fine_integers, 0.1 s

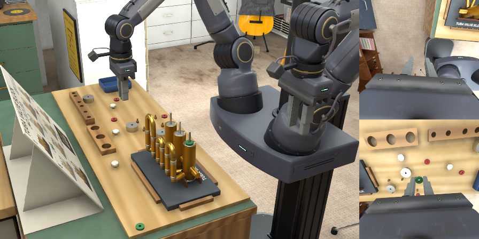R 460 -221 976, 0 0 -100, 0 -100 0, 20. L 266 376 1124, 0 0 -100, 0 -100 0, 30. Base. Camera 856 996 1583, -39 -79 -48, -90 44 1
46049,-22105,97615,31370,17,-29,2008,26591,37578,112414,31413,-11,-71,2988,0,0,0

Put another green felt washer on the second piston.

45424,-16958,99450,31404,26,-67,1619,26591,37583,112414,31415,-12,-61,2988,1,0,0
